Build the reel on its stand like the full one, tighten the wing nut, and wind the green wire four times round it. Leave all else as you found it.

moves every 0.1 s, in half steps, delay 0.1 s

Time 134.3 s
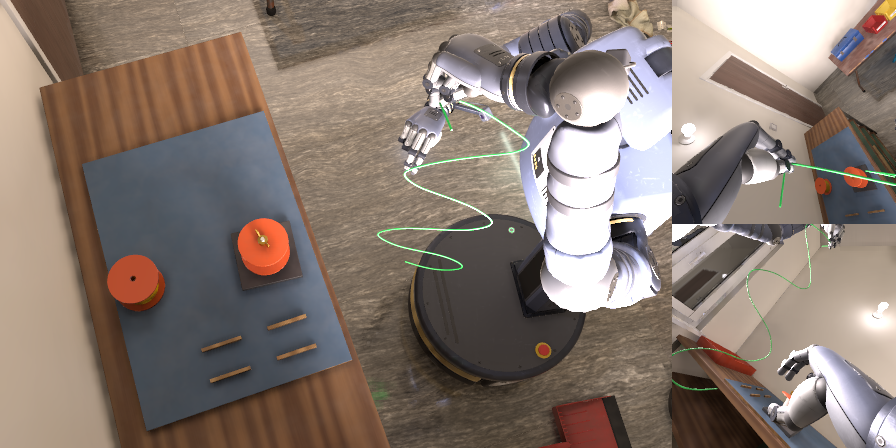C569 R546855423459553426474415454043t515518624i524576625m506575625r490540566l479539559e640843505 L534693367462593497549518415000t516456625i524449626m507452626r490457556l478458551e580722319

hold
hold
hold
hold
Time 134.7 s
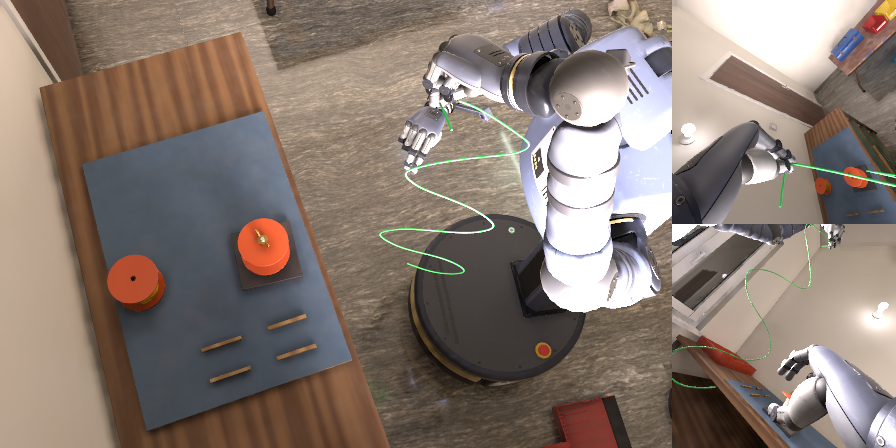C569 R546855423459553426474415454043t515518624i524576625m506575625r490540566l479539559e640843505 L534693367462593497549518415000t516456625i524449626m507452626r490457556l478458551e580722319

hold
hold
hold
hold
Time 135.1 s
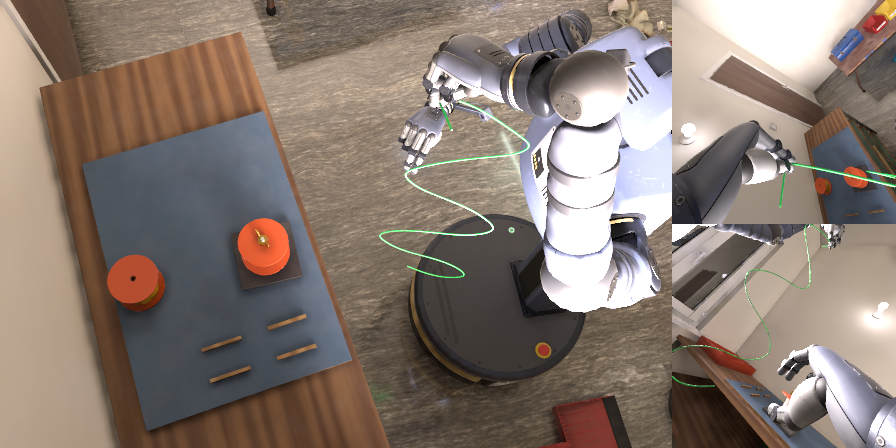C569 R546855423459553426474415454043t515518624i524576625m506575625r490540566l479539559e640843505 L534693367462593497549518415000t516456625i524449626m507452626r490457556l478458551e580722319

hold
hold
hold
hold
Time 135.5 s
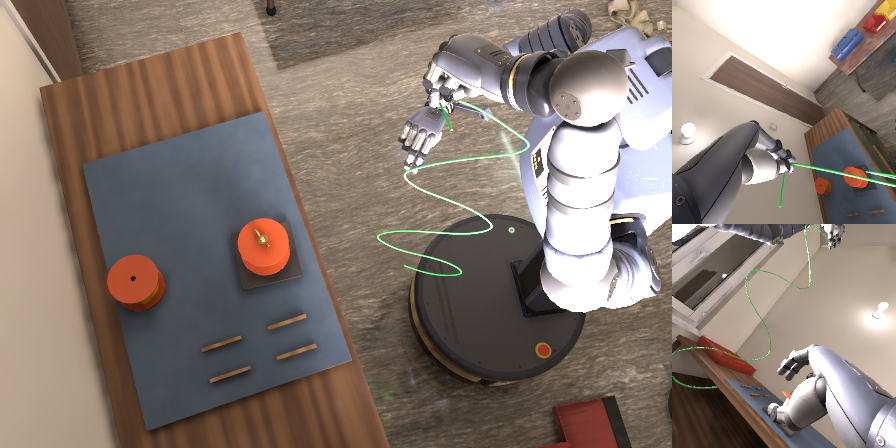C569 R546855423459553426474415454043t515518624i524576625m506575625r490540566l479539559e640843505 L534693367462593497549518415000t516456625i524449626m507452626r490457556l478458551e580722319

hold
hold
hold
hold
